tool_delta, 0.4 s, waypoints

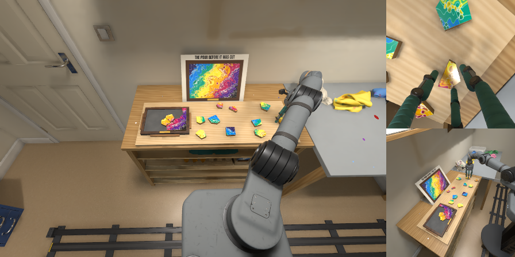R 543 774 615, 1 100 1, 24 -1 97, 58. Base. Camera 813, 0 82 58, 100 0 0

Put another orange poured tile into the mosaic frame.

R500500500500500500479 B500500500
